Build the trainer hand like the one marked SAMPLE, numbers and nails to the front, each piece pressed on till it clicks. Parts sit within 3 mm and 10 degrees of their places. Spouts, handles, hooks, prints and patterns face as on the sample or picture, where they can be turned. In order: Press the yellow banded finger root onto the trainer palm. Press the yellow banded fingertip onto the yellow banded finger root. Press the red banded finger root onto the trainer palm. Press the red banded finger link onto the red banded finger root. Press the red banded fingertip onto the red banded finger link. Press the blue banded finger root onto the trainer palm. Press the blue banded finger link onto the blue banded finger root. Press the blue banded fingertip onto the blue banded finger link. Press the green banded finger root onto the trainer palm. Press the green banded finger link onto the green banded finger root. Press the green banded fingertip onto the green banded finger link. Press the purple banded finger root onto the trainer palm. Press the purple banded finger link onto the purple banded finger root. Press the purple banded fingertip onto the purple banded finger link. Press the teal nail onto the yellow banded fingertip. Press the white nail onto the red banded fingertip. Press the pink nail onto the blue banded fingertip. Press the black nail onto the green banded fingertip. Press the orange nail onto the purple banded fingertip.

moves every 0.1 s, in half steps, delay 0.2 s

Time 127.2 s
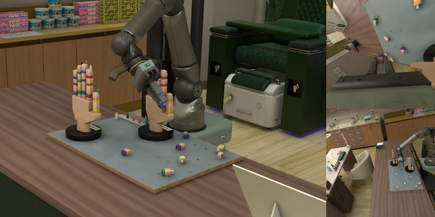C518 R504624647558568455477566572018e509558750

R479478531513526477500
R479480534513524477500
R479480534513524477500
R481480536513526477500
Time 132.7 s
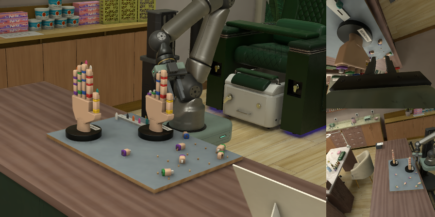C518 R518638695528577443592494538027e560558788

R516558459525516514500e474488448
R510550457522514511500e468488440
R506538469514510508500e467490455
R502526484
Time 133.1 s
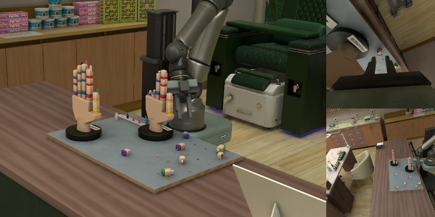C518 R524652687513590458597498525027e557556781

R502514494502502501500
hold
hold
hold
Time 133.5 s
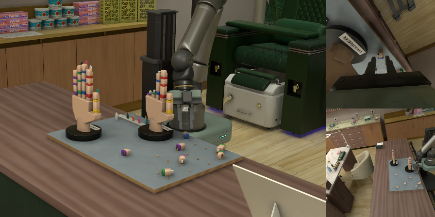C518 R524658683507593463598500521027e551554774

R500512500500502500500
R500524500498504499500
R499528502
R499526502
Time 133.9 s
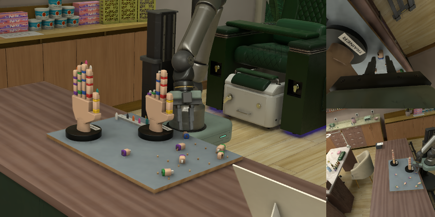C518 R525659683507593463598501520027e550554773

R500516500
R500504500
hold
R500500500500500500473
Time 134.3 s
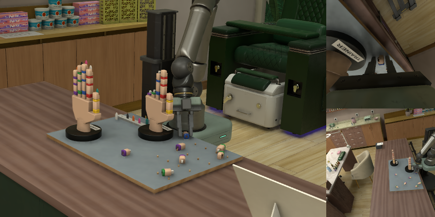C518 R524665683507592463598500519027e544553771

hold
hold
hold
hold
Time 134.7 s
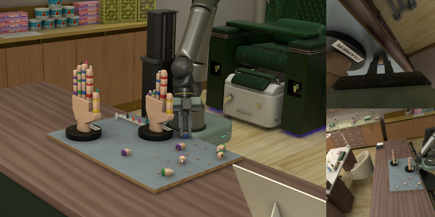C518 R524665683507592463598500519018e545553771

hold
R500478500
R500458500499498502500
R501454498496488505500
R501462498491480508500
R500468500489474512500
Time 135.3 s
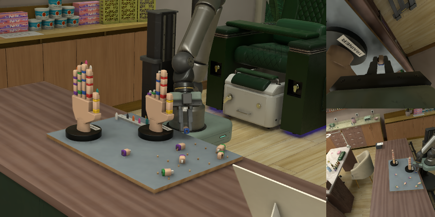C518 R525659683507592462598501521018e550554774

R502472501486470515500
R499474502485468516500
R500476503485468516500e514506528
R500476503486470515500
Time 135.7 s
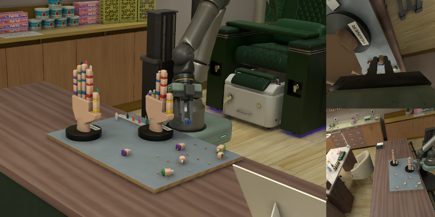C518 R525651683507589455591514540018e555555780

R500474503487470518500
R499474504487470518500
R501476506487472518500
R499476504486472519500
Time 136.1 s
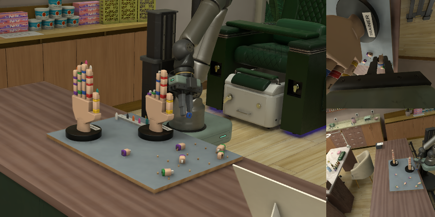C518 R525646684507585447576530558018e558557787

R499476504487470520500
R499476504487470520500
R498474506487472520500
R498474506487472520500
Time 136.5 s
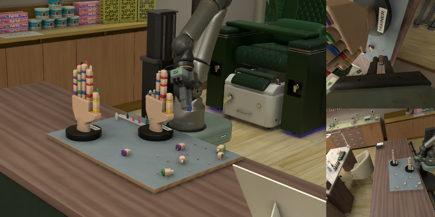C518 R525640685508580440555546569018e558558794

R498476506487472520500
R496476505487472520500e499506524
R496476505487472520500
R495476504487472523500
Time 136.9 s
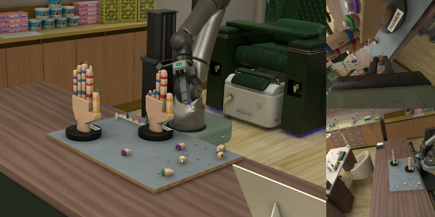C518 R524634686509575434531561573018e557559800

R495474504487474523500
R495474504487474523500
R494476505487472523500e496502515
R492476504489472522500e502502507
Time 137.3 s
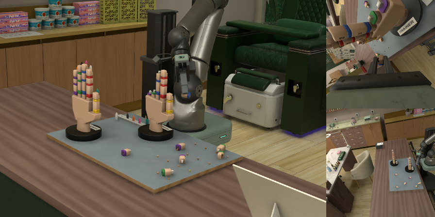C518 R523629687511570429504571570018e556560805

R492476501487474523500e504504505
R492476501486474522500e502504504
R490476503487474523500e496500505
R490478503487474523500e494498501
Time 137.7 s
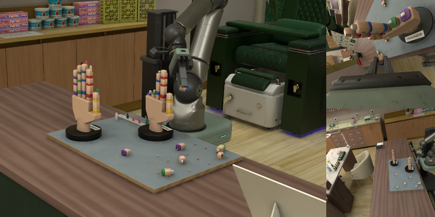C518 R521623688514565425477576561018e555561808

R490478500487472523500e498498496
R488478499487472523500e494498495
R489478502486474522500e494496495
R489478502486474522500e491494496
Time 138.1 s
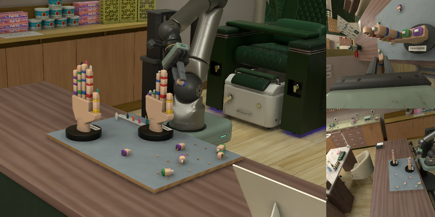C518 R519618688519560423452575546018e555561808

R487478498487474523500e491494488
R487480498486474522500e490494487
R487480498486474522500e489492484
R485480496486474522500e486492485
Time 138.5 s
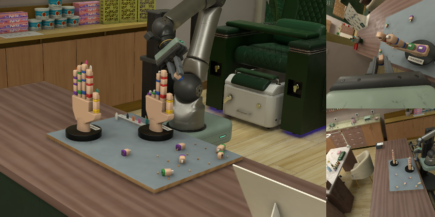C518 R516613688525556421432568526018e553560807

R485482496485474524500e481492486
R485482496483474522500e483490482
R485482496484474521500e483490480
R484484495484474521500
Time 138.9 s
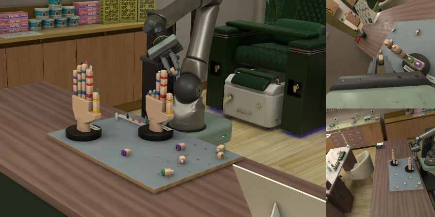C518 R513609688532551420417556503018e550558803

R484482495483474522500
R485484494481476521500
R485484494481476521500
R482486494481476521500
